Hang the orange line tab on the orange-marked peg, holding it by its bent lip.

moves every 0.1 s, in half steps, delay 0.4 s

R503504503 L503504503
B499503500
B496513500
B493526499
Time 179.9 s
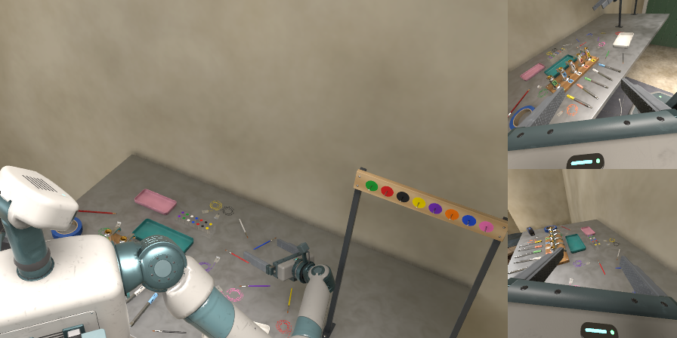C539 R518836563439532573579517559128e532813440 L349838542583550523524505403128e288825449

B490539498
B488550497
B485559497
B484564497
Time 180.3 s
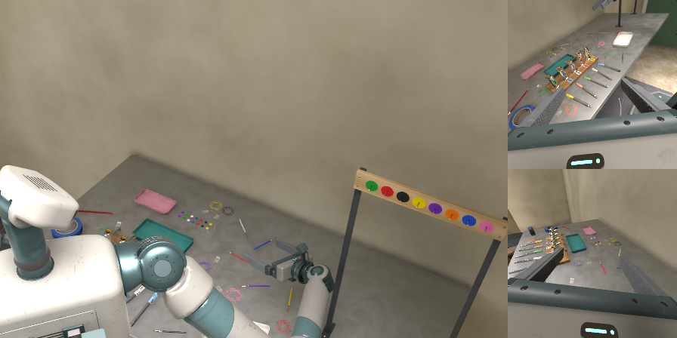C539 R516837563439532572579517559128e531813439 L347839541583551524525504403128e287825447

B482566498
B481564499
B482560499
B480549506
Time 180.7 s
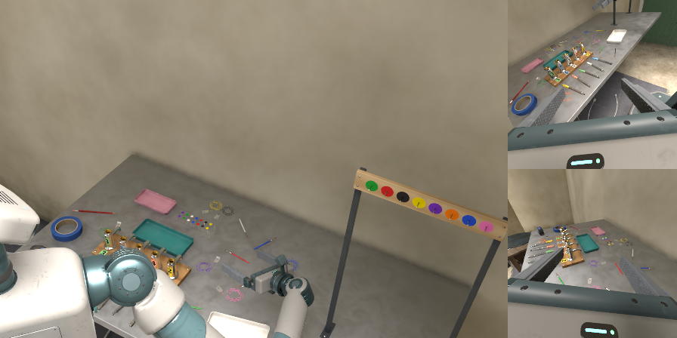C539 R499836548439532573579517559128e515812425 L329838528583550524524505403128e270825434

B484540503
B492531498
B499520496
hold
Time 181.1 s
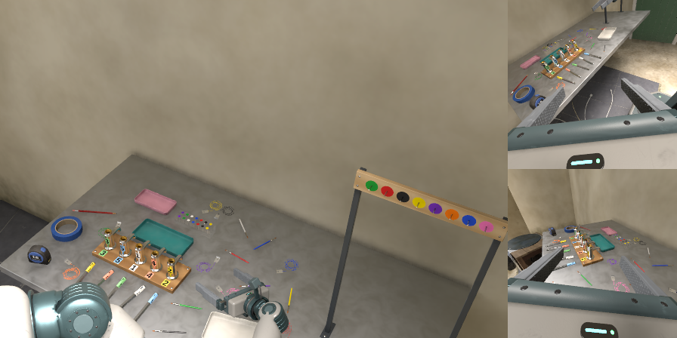C539 R482837529440530574580517558128e493813411 L312836509583551523523507403128e248825423

hold
hold
hold
hold
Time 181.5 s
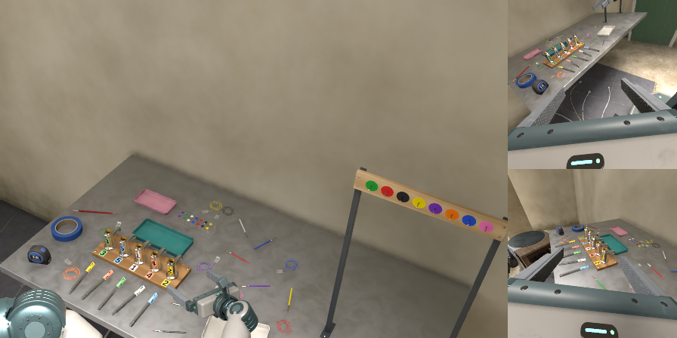C539 R461834526441534573580515558128e482812403 L292841507585548522524503403128e237824414

hold
R472498513
hold
hold
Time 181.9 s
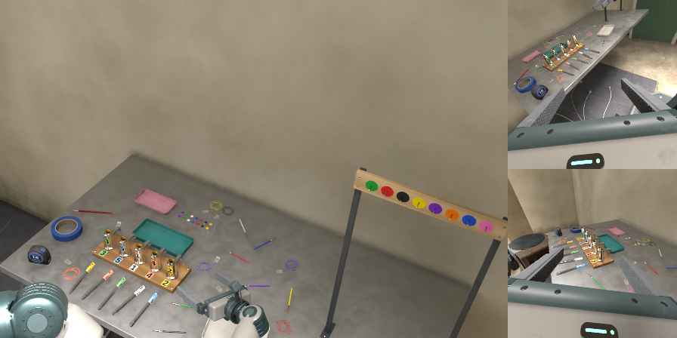C539 R471837527439530573579518558128e481813404 L301838507583551524524506403128e238826414

R494504508
hold
hold
hold
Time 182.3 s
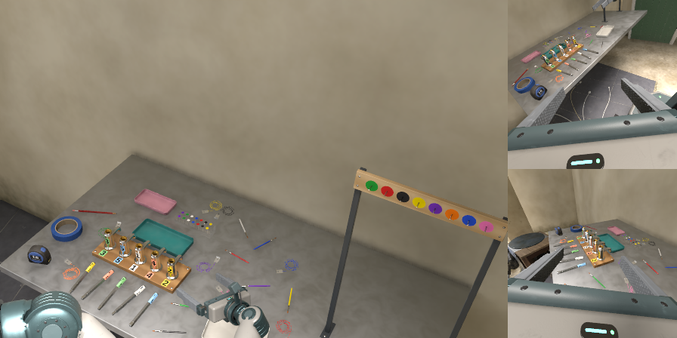C539 R468836525440532573579517558128e482812403 L298838506583550523524505403128e237825415

R496514508499498498500 L519496498 B500500500
R461518525495498491500
R416520543492496484500
R388524556489494480500
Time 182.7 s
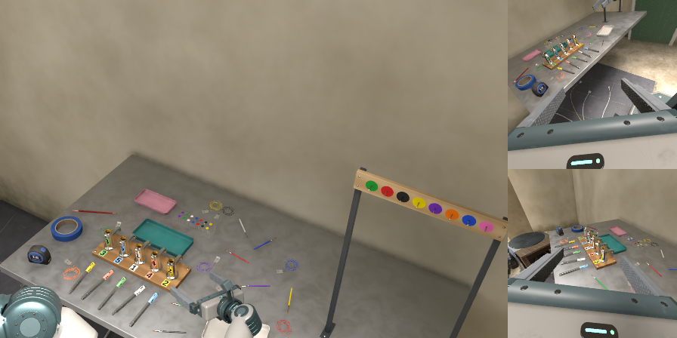C539 R466835525440532573580516558128e481812402 L296839506584550523524504403128e237825413

R374528570488492479500
R371532576485492479500
R375532575485492479500
R382532571485492479500
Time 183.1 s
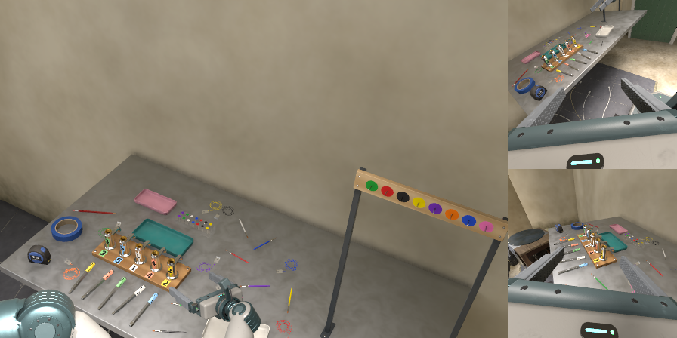C539 R462838528441536572580515559128e482812403 L300837505583551523524505403128e237825414

R388530569485492479500e516488575
R394532567485492479492
R395532568485490479500
R392532571485490479490e454538608
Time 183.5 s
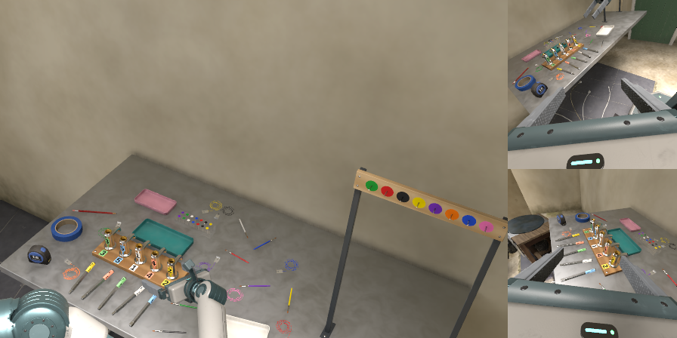C539 R439842539443549566579509561128e486809413 L296839506584550523524504403128e236825413

R388530575484490477500e411572609
R382530577484490477488e370596607
R379530577484490477500e341602608
R378532578484488477488e324592607
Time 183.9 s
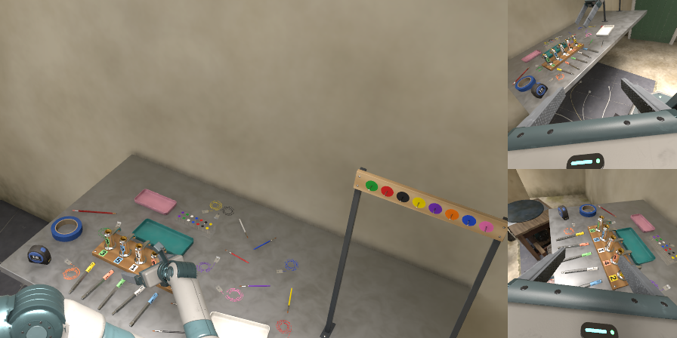C539 R422846549446560559576505564110e487808431 L298838506583550523524505403128e236825413

R379536574484488477500e317574605
R382536574482488478489e336544607
R384538570482488478500
R387540570482488478493
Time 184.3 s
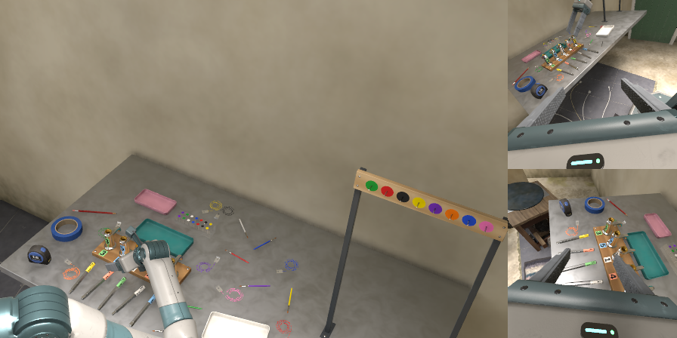C539 R404850560451571551573502568087e471820450 L298838505583550523524505403128e236825413

R388546569482486478500
R388550569482486478497
R386556569483486480500
R386560566483486480500
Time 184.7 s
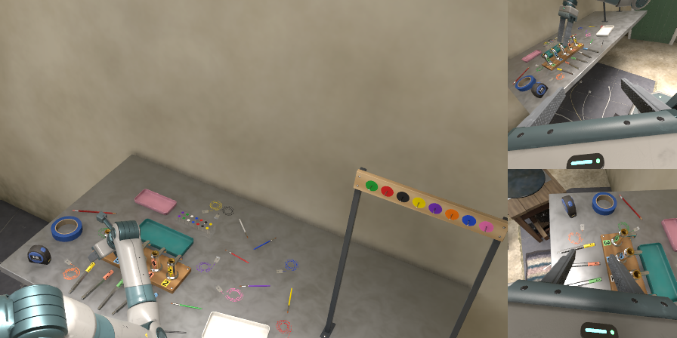C539 R384855571457580541569500573068e445829468 L297838506584550523524505403128e236825413

R395564561485486481500
R405564555486488483500
R426558546490492488500
R444550536
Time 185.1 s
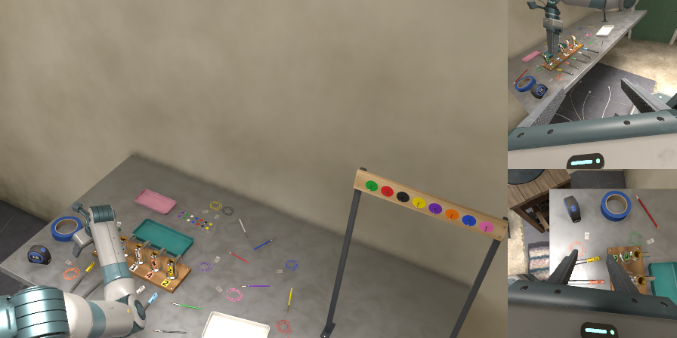C539 R367862581464588530563500577065e428824485 L298838505583550523524505403128e237825413

R466536525
hold
R496512508
hold
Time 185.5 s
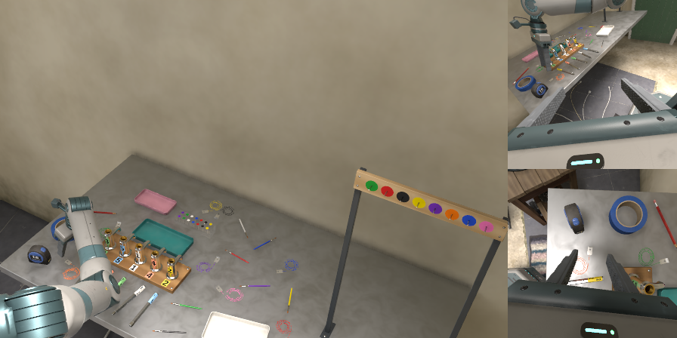C539 R352871589470593521558500581065e410816499 L297838506583550523524505403128e236825413

hold
hold
R488522510499498498484
R480536517497498497465
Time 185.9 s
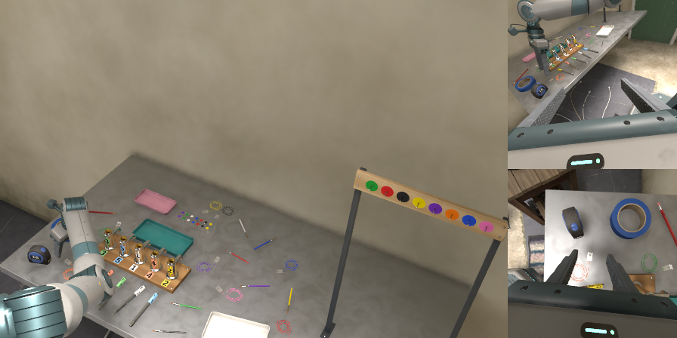C539 R349874590470593521558500581065e405813501 L297838505583550523524505403128e237825413

R474554519
R478562521497500497500
R484566516497500497500
R491560515
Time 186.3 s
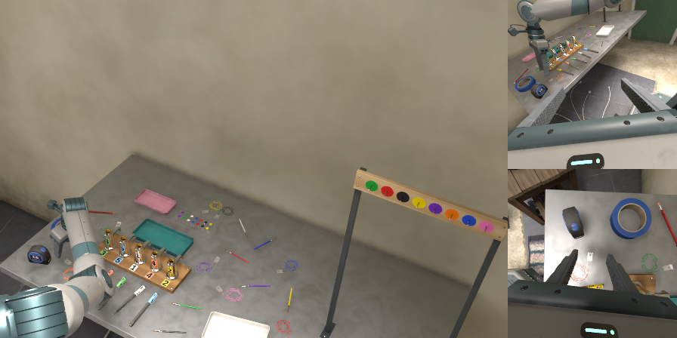C539 R348875590470593521558500581050e404813501 L297838505583550523524505403128e237825413

R496552511
R499542511
hold
R502520509
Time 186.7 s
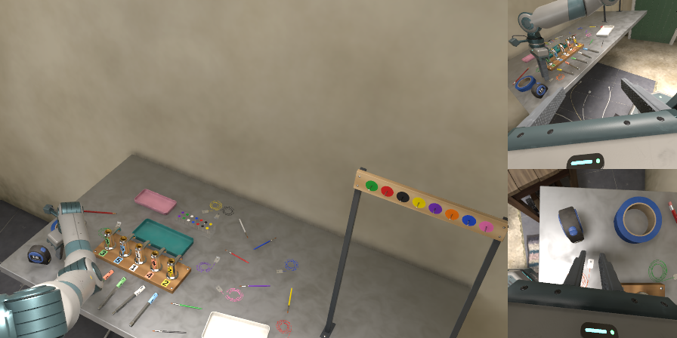C539 R345883592472594520558500581030e398809504 L297838506583550523524505403128e237825413

hold
hold
hold
R499508506
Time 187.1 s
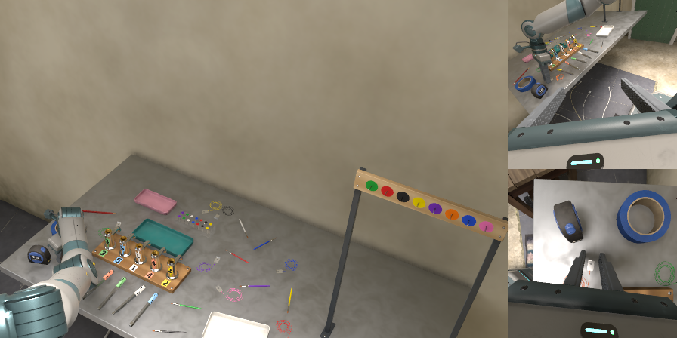C539 R344888592472594520558500582030e394807506 L297838505583550523524505403128e237825413

R501506504500500500478
hold
R502508506
R501508507500498500500
hold
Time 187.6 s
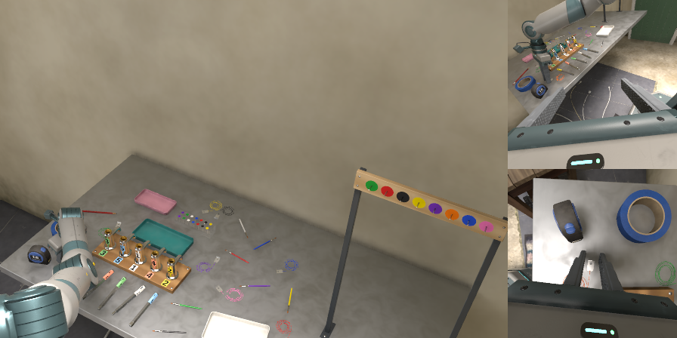C539 R344889592472594520558500581030e394807506 L297838506583550523524505403128e237825413

hold
hold
R503496500
R505480491e524538467
R511462475500500503500
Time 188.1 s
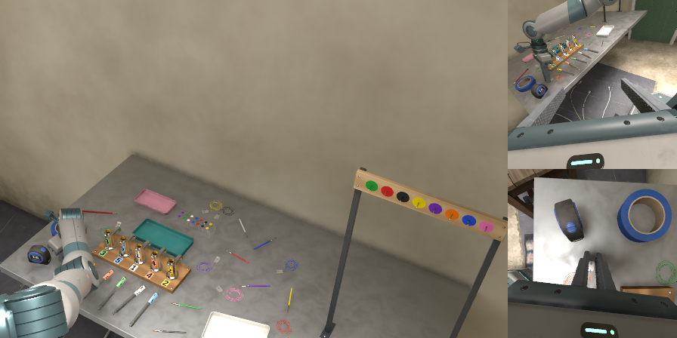C539 R345888592472594520558500582014e395808505 L297838505583550523524505403128e237825413

R513446463502500506500
R517428455506500511500
R519408453508500516500
R518388459512500521500e566552438
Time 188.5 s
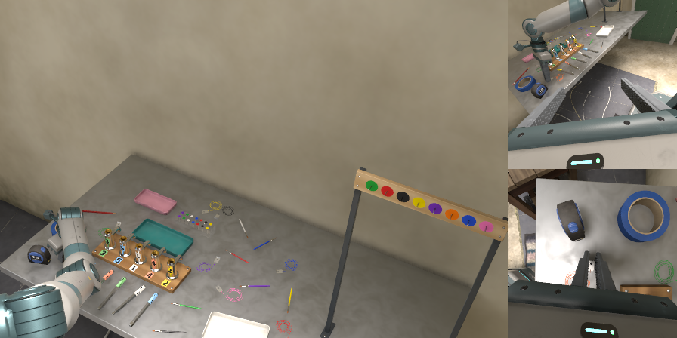C539 R345886591473594521558499582014e396810504 L297838506584550523524505403128e237825413

R513374469516498526500e559540449
R512364483519498529500e551528458
R508360491520498530500e537522467
R507356499521498535500e530518470
